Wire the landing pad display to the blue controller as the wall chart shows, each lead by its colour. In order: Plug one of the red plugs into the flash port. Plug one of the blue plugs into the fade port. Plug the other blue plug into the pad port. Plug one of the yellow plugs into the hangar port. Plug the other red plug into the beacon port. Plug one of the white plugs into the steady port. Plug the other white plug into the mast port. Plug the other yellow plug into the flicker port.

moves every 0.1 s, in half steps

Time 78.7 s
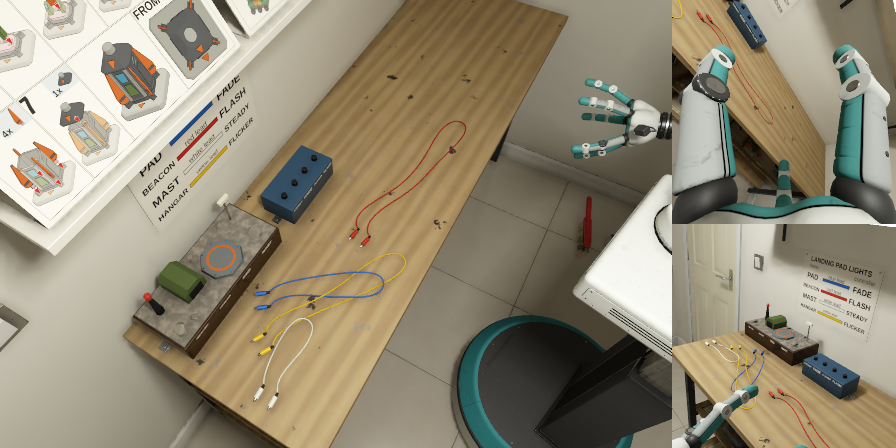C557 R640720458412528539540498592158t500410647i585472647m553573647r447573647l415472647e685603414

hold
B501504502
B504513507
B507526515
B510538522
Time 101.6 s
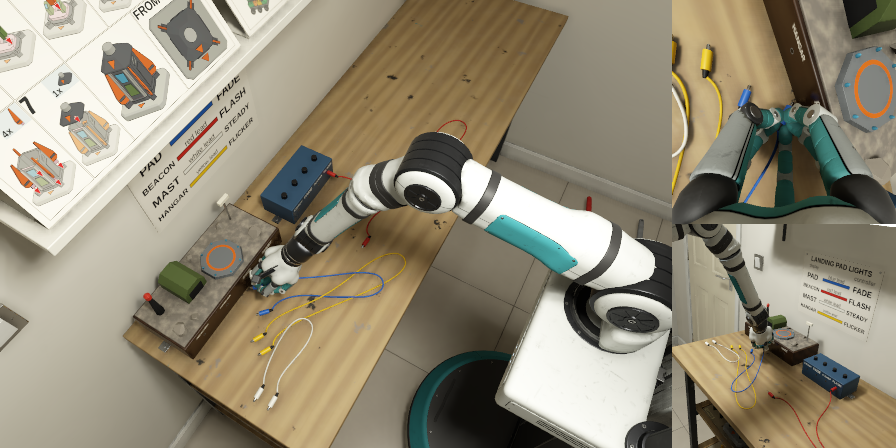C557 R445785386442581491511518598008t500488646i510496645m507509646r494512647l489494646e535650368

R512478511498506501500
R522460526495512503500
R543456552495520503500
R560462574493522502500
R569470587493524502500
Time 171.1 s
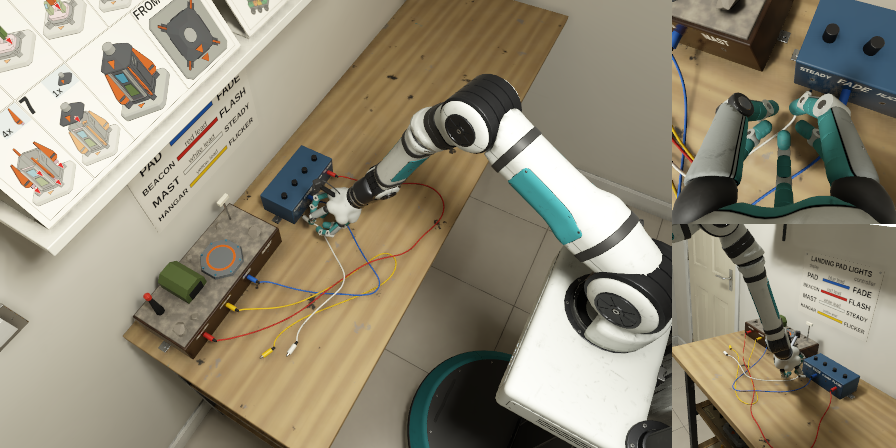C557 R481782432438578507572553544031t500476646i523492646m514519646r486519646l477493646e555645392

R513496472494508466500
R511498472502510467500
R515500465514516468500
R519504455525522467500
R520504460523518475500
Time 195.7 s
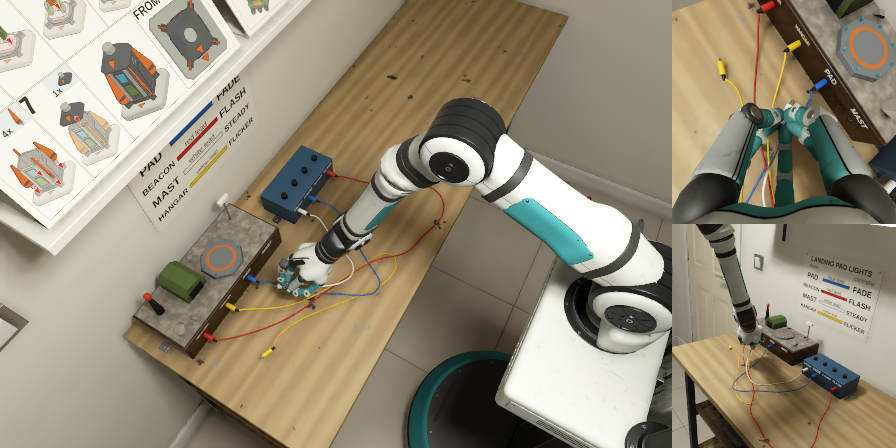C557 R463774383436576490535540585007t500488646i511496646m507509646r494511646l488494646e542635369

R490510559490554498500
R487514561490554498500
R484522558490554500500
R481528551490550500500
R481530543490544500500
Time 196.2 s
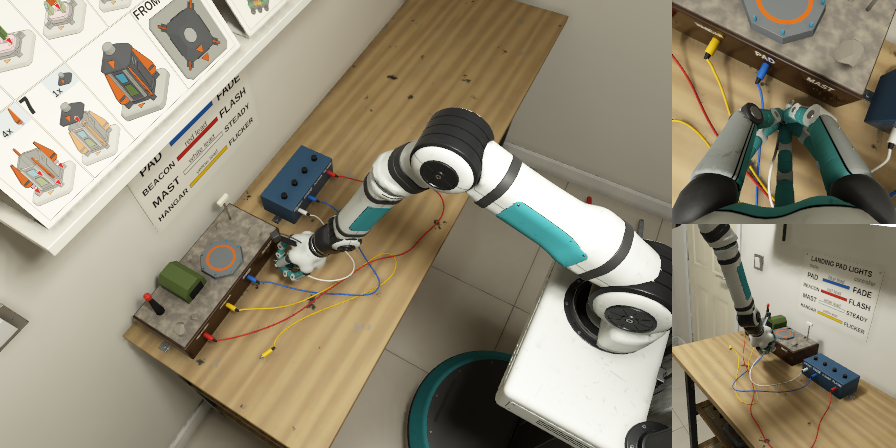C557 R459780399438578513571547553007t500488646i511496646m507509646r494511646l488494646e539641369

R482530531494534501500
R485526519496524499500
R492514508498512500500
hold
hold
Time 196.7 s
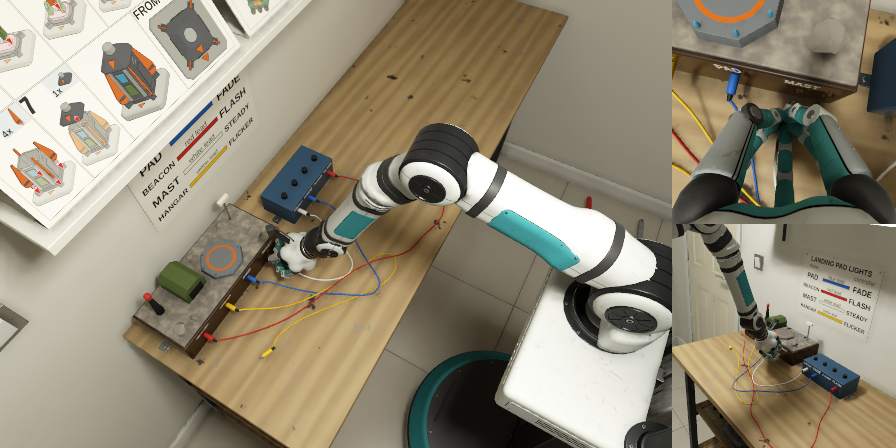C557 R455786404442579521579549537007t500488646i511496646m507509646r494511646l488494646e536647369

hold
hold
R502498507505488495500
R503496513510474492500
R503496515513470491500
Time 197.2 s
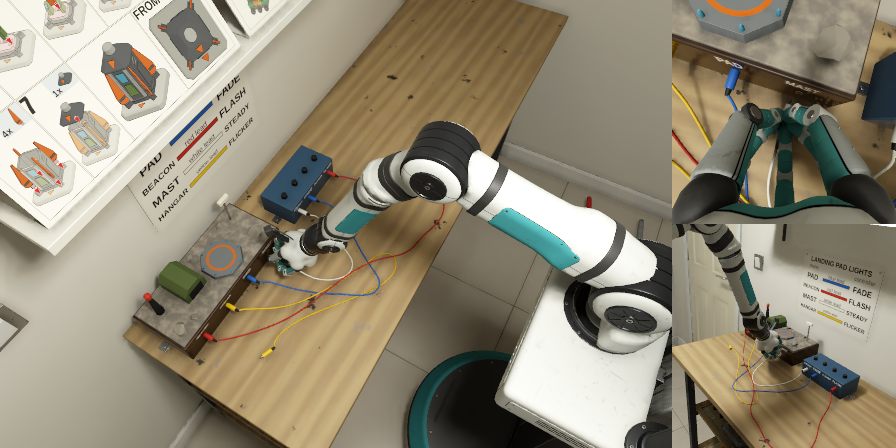C557 R455786406443580518576544549007t500488646i511496646m507509646r494511646l488494646e537647370

R503496515513470491500
R503496513513470491500
R503496513510472492500
R497496512507482496500
R494498509
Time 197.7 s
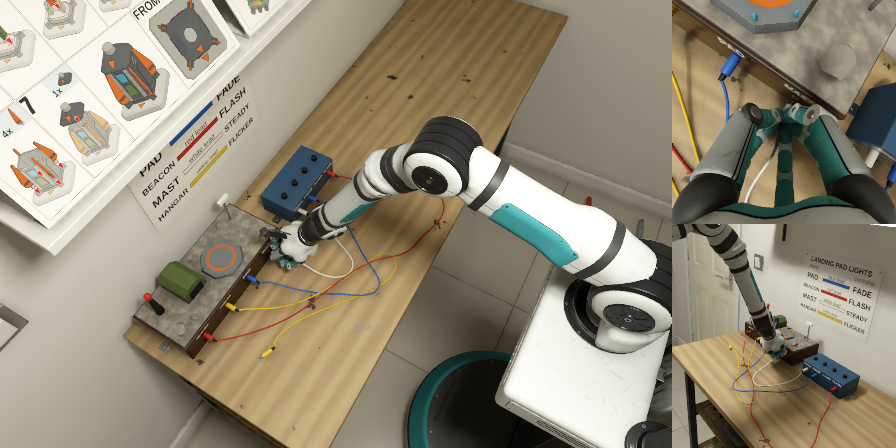C557 R454785409445582513566533568007t500488646i511496646m507509646r494511646l488494646e538648373

R492498506
R495498503501502504500
R498498500504502509500
R500498500507502514500
R500498500509504515500
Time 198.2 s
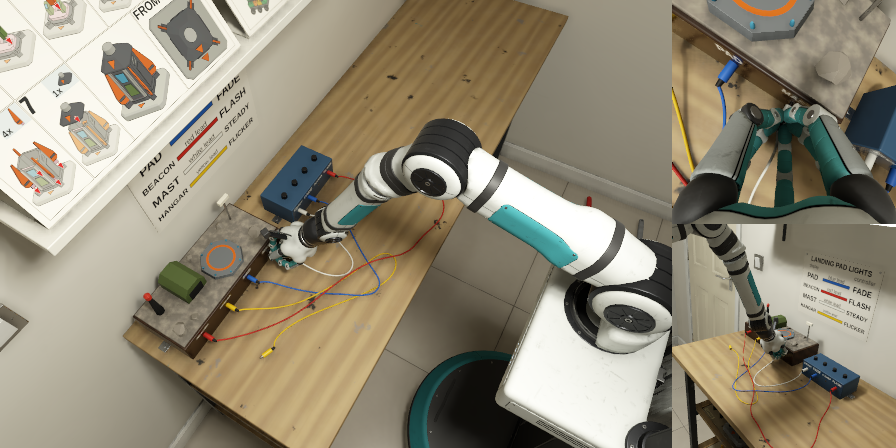C557 R453785410439578517564535568007t500489646i510496646m506509645r494511647l488494646e538649373

R500498500510506517500
R500498500513508524500
R501500502516508529500
R503500503518508529500
R503498503518510529500
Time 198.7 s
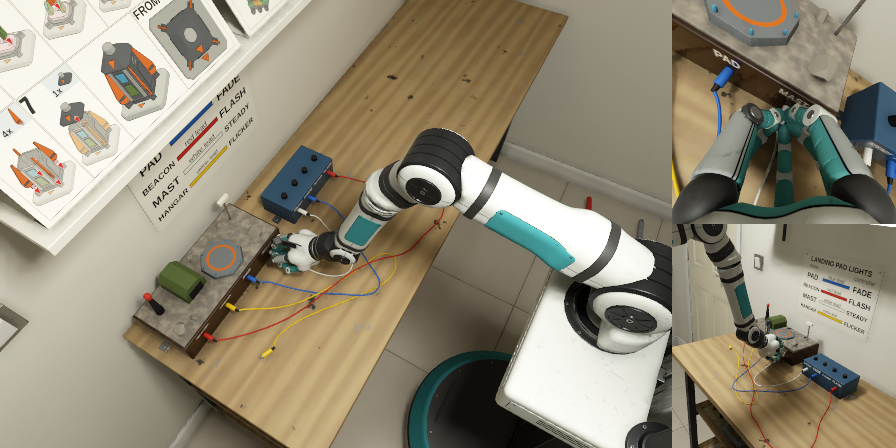C557 R454785409426560530561540568007t500489646i510497646m506509645r493511647l487494646e536653372

R502498500516510529500
R500498502514508526500
R500498502510506517500
R499494504
hold
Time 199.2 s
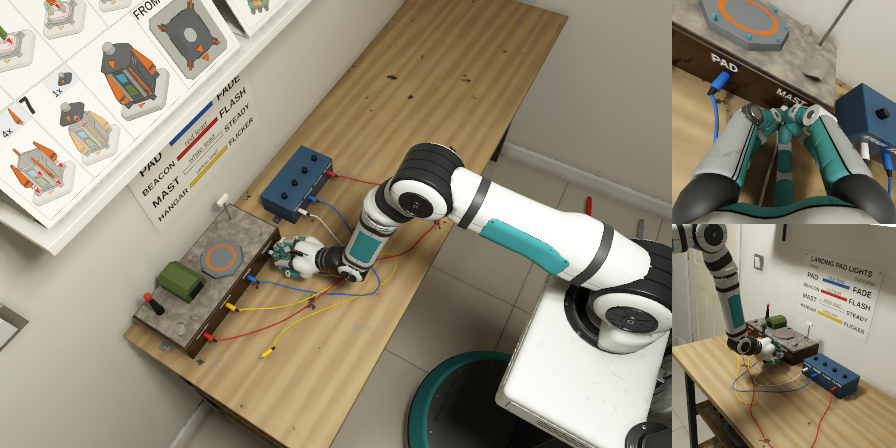C557 R454786409421547538559543569007t500489645i510497646m506509645r493512647l486494647e534660371

hold
hold
R497494505t500504498i493502496m497495497r504492495l509504495
R495492505t500506497i490503494m495492495r506489493l512505493
R492492506m494492494r507488492l513505493
R489492510i490503494
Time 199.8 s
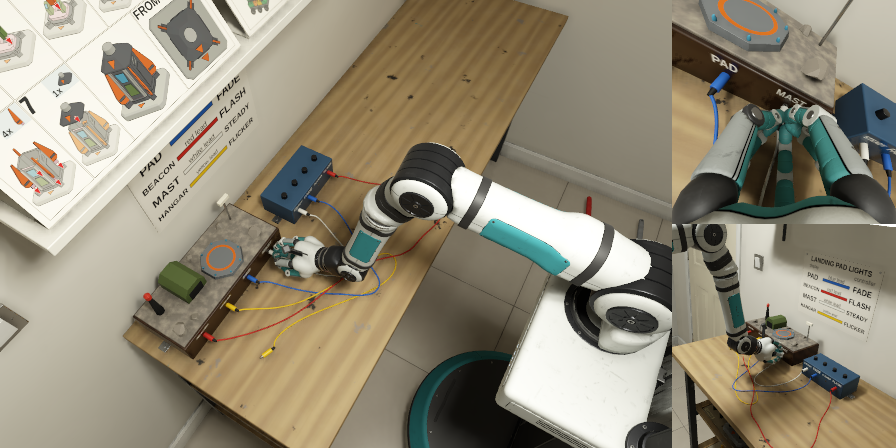C557 R454786409421548538559543569006t500490645i510497645m505508645r494512647l486494646e534659371

R487492511t500505497
R485492513
R482492514
R485494513
R487492511
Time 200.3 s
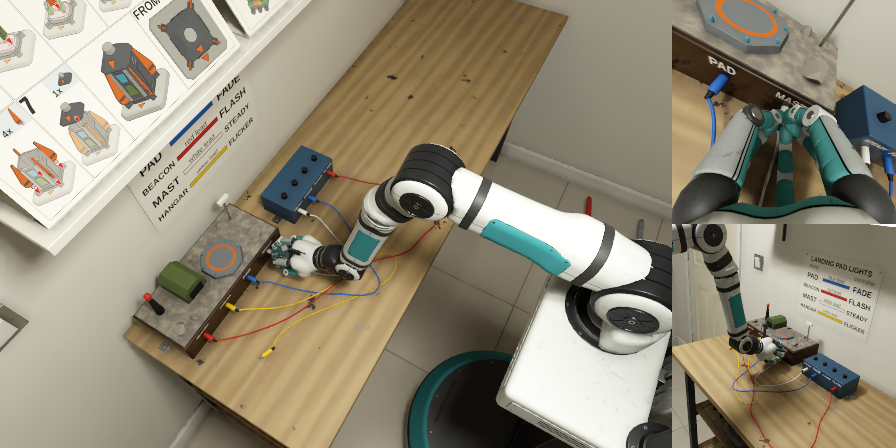C557 R453786410421548538559543569005t500491645i509497645m505508645r494512647l487494646e534660371

hold
hold
R497492505t500502498i493502495m497495496r504491494l509504494
R504492501t500490501i506498500m505506500r496502498l497500498
R508494500t500480502i521493502m514518502r487514500l483496500
R513496497t500477502i525492502m516521503r484518501l478494501
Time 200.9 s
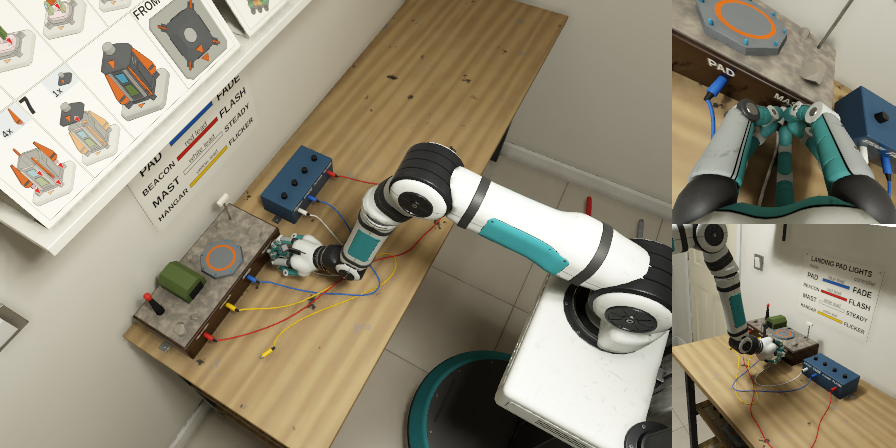C557 R453785410420547538559543569012t500485645i512496645m507510644r493513645l485494645e533659371

R516496494t500481501m512517502r485519501l480495501
R514494495r493510500l489497500
R512490495498498500500m503504500r498503500l496499500
R516486494497498497500
R522474485497498495500
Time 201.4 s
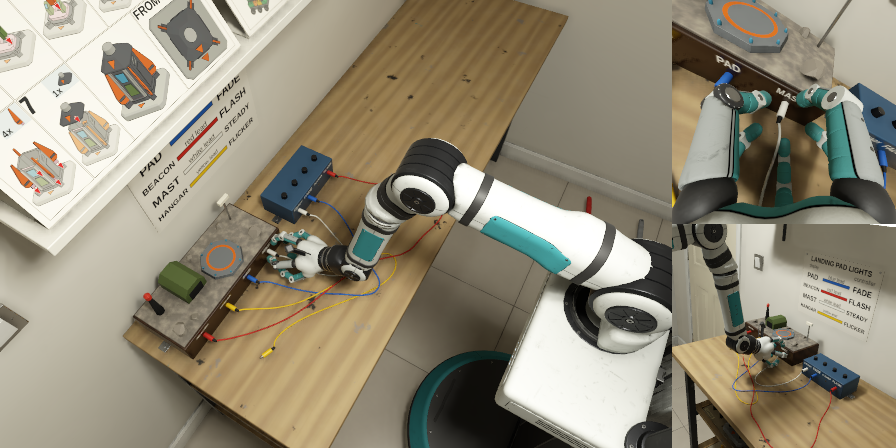C557 R456783408420548537558543569059t500462647i535488647m522530647r478531647l464488646e534656371

R527460476499498494500
R524454461513496482500
R521456449524492469500
R515464448531490458500
R509472453534488455500
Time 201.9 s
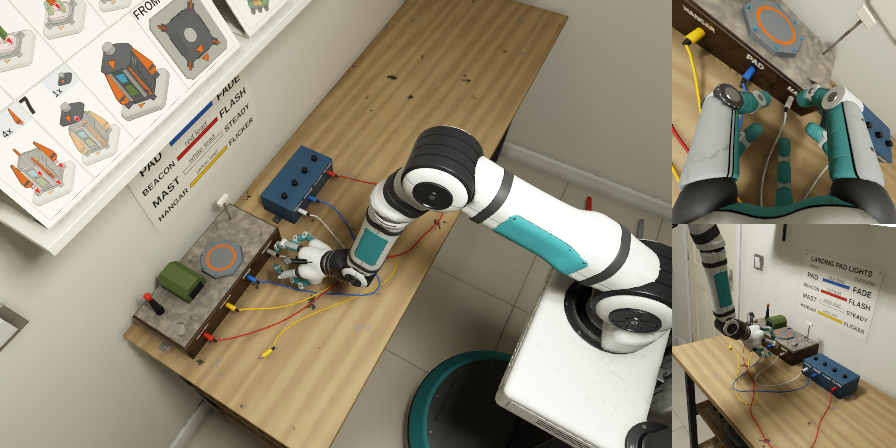C557 R462774399428557540561525575059t500462647i535488647m522530647r478531647l464488646e536640361

R507480456528486453500
R506484460519484455500
R503486462512482458500
R502488459506480460500
R501488453494472466500
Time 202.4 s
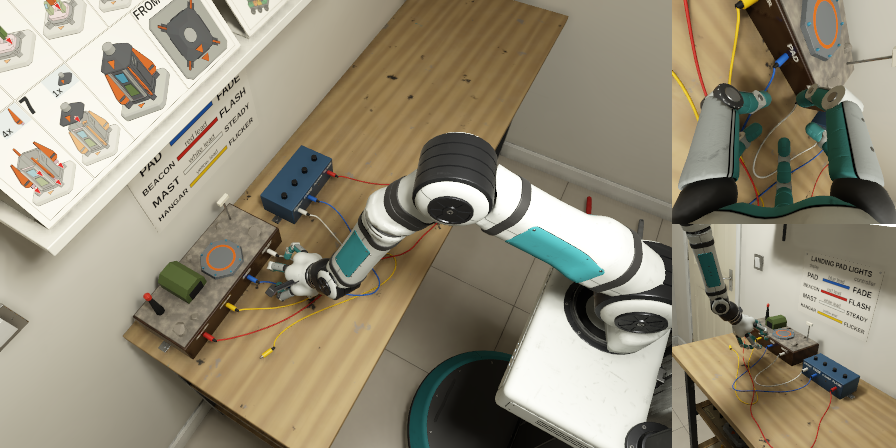C557 R463770386450576543548483586059t500462647i535488647m522530647r478531647l464488646e538631350

R502490449487464470500
R502492459484466480500
R499494471486472488500
R501498478488476491500
R504500476488478491500
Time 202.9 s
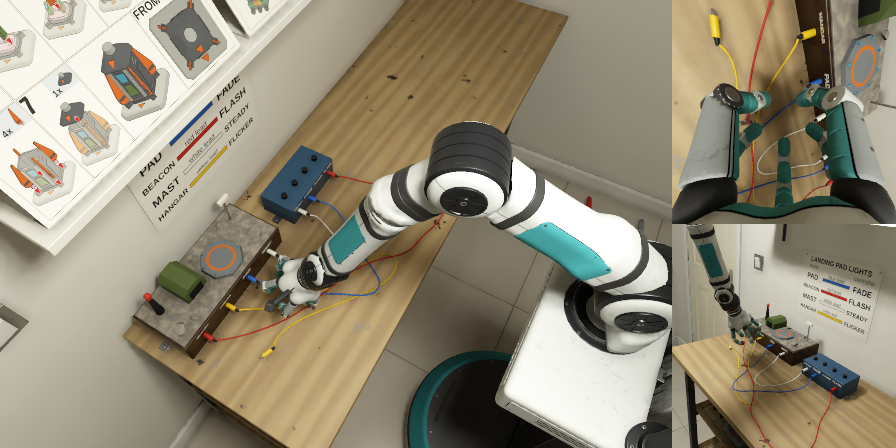C557 R463769376455587522521487597059t500462647i535488647m522530647r478531647l464488646e541626350

R504498476488480491500
R502498476487478495500
R499500477486476497500
R500504475486474499500
R498504475486474499500
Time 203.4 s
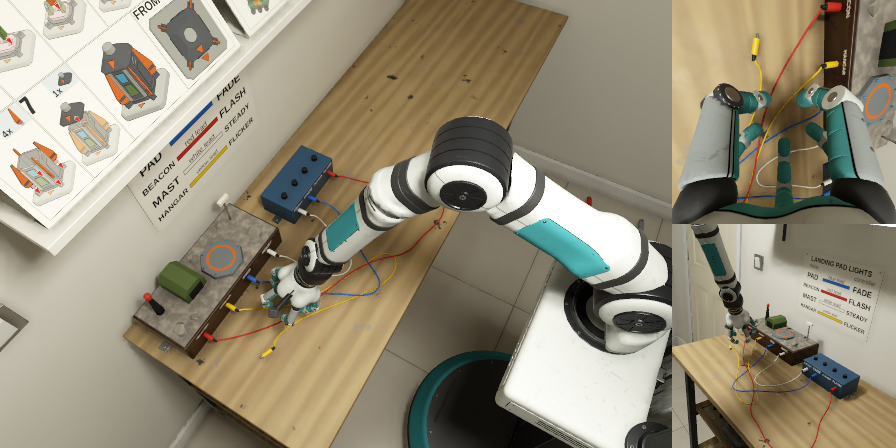C557 R462770368459591502499498600059t500462647i535488647m522530647r478531647l464488646e541627352

R500506473484472498500
R501510469479468503500
R498514467477468511500
R497518468479472518500
R496522474483480519500
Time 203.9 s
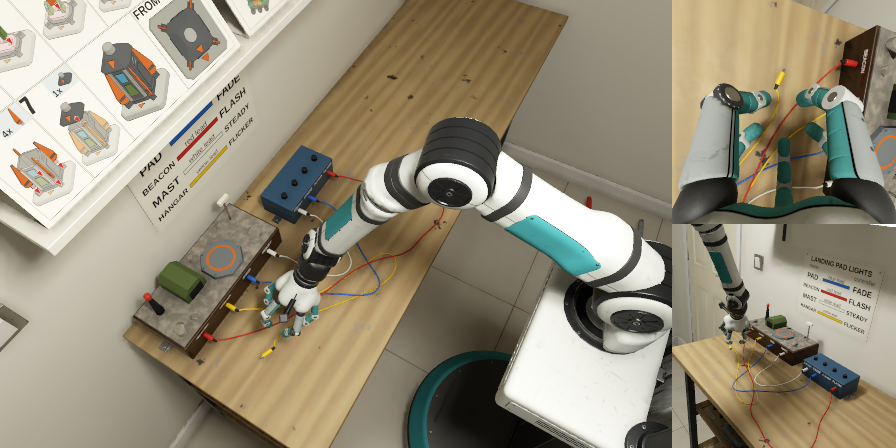C557 R461773358457586473469515594059t500462647i535488647m522530647r478531647l464488646e539633357

R497528481489488510500
R497526485
R500514492
R502502499500500502500
hold
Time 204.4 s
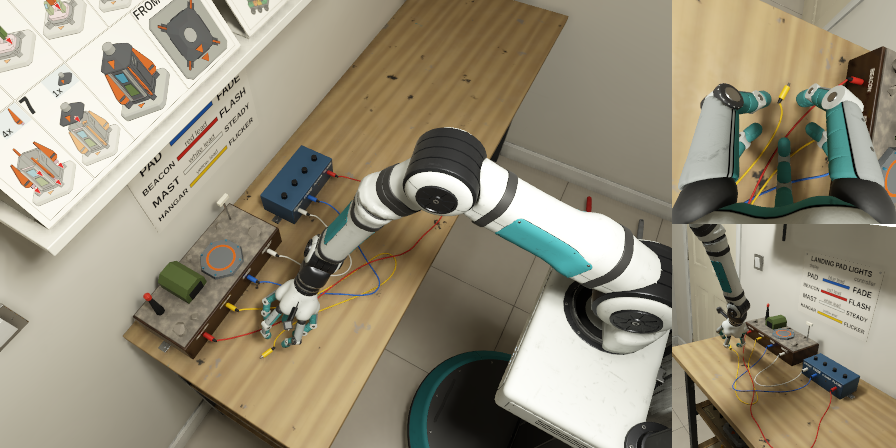C557 R459778354455583466464517592059t500462647i535488647m522530647r478531647l464488646e536638359

hold
R493506494t500503500i497501500m498498500r501498500l502501500
R483516486t500507500i493502500m496495500r504495500l506502500
R480520483500498500500t500509500i490503500m494492500r505492500l509503500
R480520483t500511500m493491500r507491500l510503500
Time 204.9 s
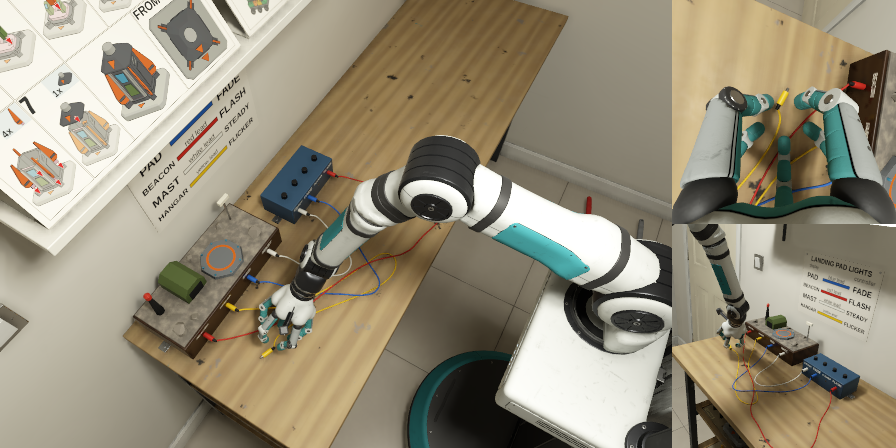C557 R456782352455583466463517591048t500469647i530490647m519526647r481526647l469490647e534642357

R481522483t500505500i494502500m497496500r503496500l505501500
R483522486t500504500i496502500m497496500r503496500l505501500
R484524488500498500500t500502499i496502499m498497499r502497499l503501499
R486526488t500505498i493502497m496494497r504494497l506502498
R490524491t500501500i499500500m499499500r501499500l502501500
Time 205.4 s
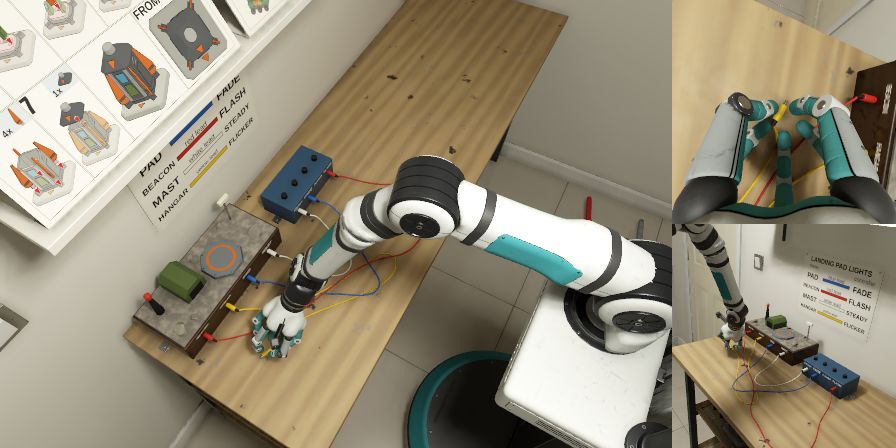C557 R451789348456583465462518591031t500477646i522493646m514519646r486519646l477492646e530650355

R495520495
R497514497
R501510496
R500504498
hold
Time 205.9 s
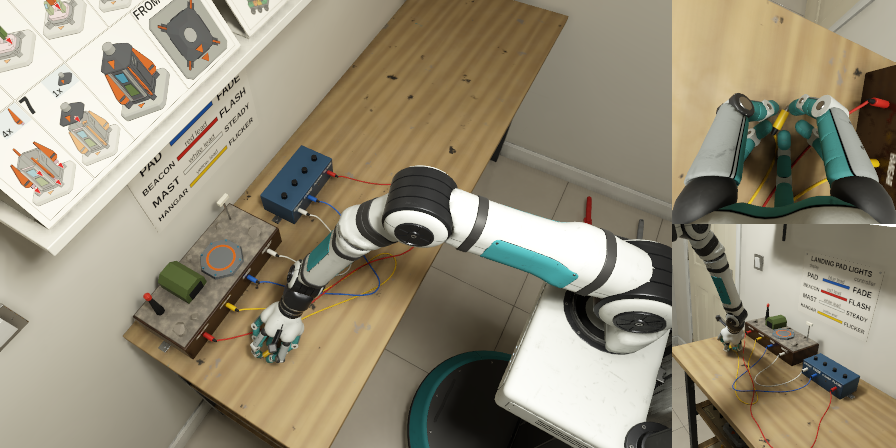C557 R450793347456583465462518591031t500476647i522493647m514519647r486519647l477493646e529654355

hold
R504500501t500502500i498501500m499498500r501499500l501500500
R505504503t500505500i495502500m497496500r503496500l504501500
R507506504t500508500i491503500m495493500r504493500l507503500
R505506503t500510500m494491500r505491501l509504501
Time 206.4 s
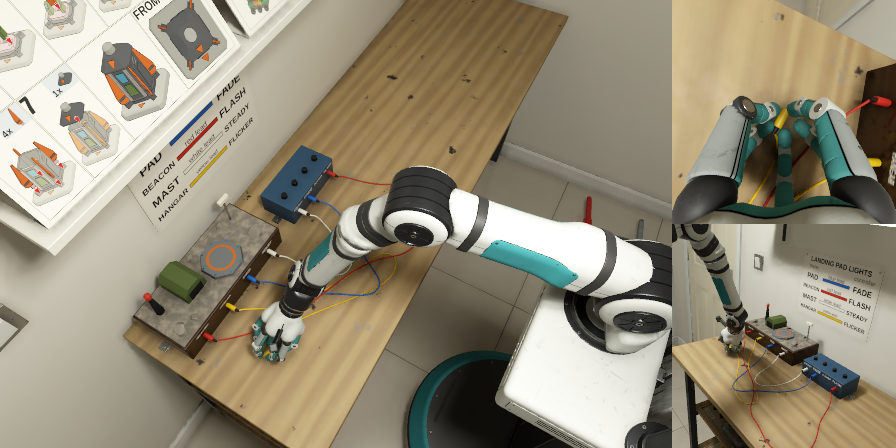C557 R450794347455583465462517591022t500481647i518494647m511516647r490516646l482493646e529654355

R505506503t500505500i494502500m497495500r502496501l503502501
R506506501t500505500i495502499m497496499r498500500l504503500
R506506501t500502499i496501498m497497498r501496498l502504498
R506506501t500505497i493502496m495494496r502493497l505505497
R505506503m495494496r502492497l505505497
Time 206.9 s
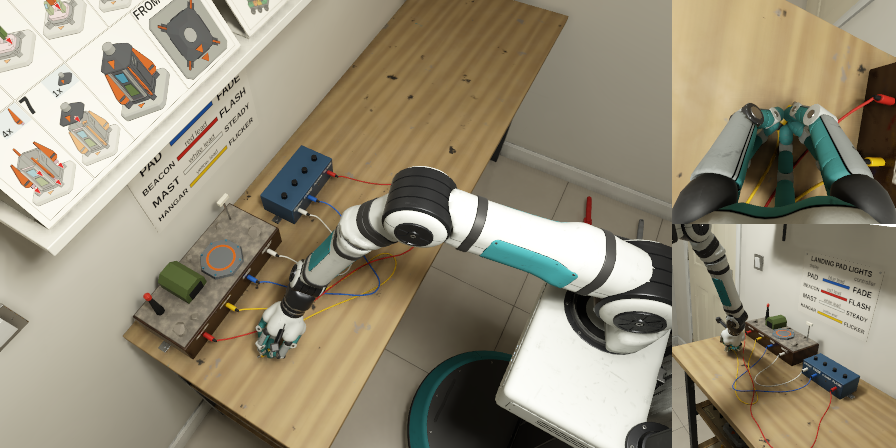C557 R450795348455583465462517591009t500488646i512496646m508510646r495512646l489493646e529655355

R506506501t500504498i494502497
R506508501
hold
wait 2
R506502501
R506494501
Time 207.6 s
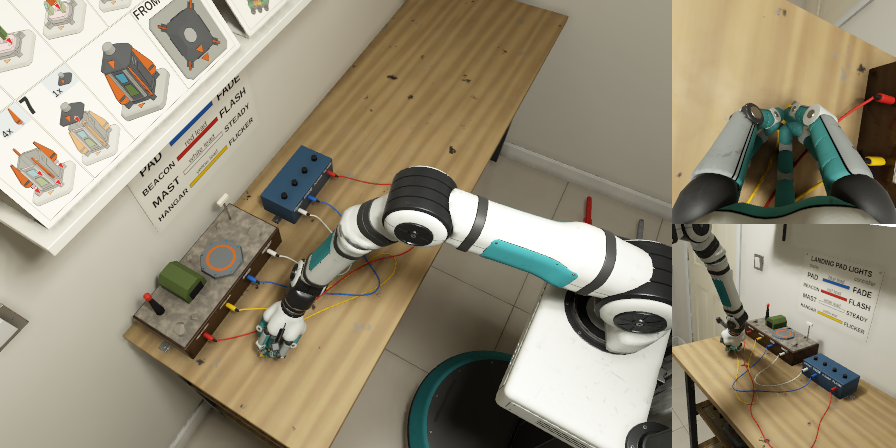C557 R451795348455582465462518591007t500488646i511496646m507508646r495511646l489493646e529655356

R506484501
R504472501
R504464501
R504464501
R502468500
